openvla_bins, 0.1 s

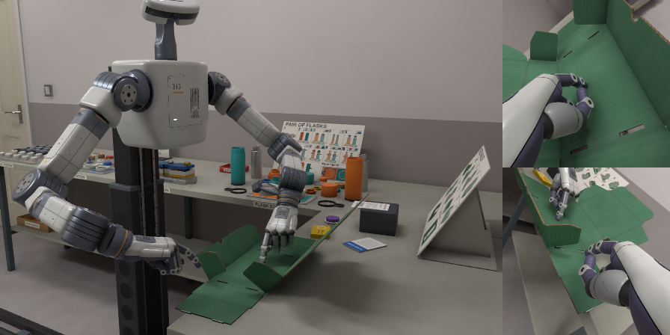R -169 245 940, 34 89 31, 87 -42 25, 0, tips 33 78 95, 28 110 121, 6 40 64, -10 38 59, -22 37 54. L 64 242 1179, -2 99 15, 34 -14 93, 0, tips 33 -78 94, 29 -110 121, 6 -40 64, -10 -38 59, -22 -37 55. Base. Camera 1280, 0 -98 -20

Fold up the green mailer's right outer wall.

117 140 136 131 135 121 0 128 128 128 128 128 128 128 128 128 128 128 128 128 128 128 128 128 128 128 128 128 0 128 128 128 128 128 128 128 128 128 128 128 128 128 128 128 128 128 128
